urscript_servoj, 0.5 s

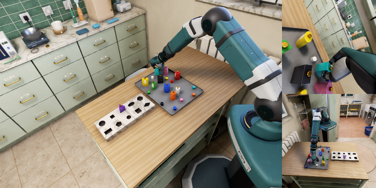R joints 57 52 86 0 -29, 427 -596 830, -17 -25 -95, 83 -56 0, 11, tips 15 28 124, 15 64 125, 7 44 67. Torso joints 620. Base. Camera 438 335 1550, 9 -69 -72, -100 -4 -9
servoj([0.9972, 0.9088, 1.5053, 0.0001, -0.5116])
rq_move(224)
set_thumb([0.015, 0.028, 0.124])
set_index([0.015, 0.064, 0.125])
set_middle([0.007, 0.044, 0.067])
set_torso([0.620])
set_base([0.000, 0.000, 0.0000])

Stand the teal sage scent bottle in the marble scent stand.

servoj([0.9022, 0.6725, 1.7579, -0.0153, -0.5176])
rq_move(255)
set_thumb([0.016, 0.034, 0.123])
set_index([0.016, 0.059, 0.124])
set_middle([0.007, 0.044, 0.068])
set_base([0.000, 0.000, -0.0002])
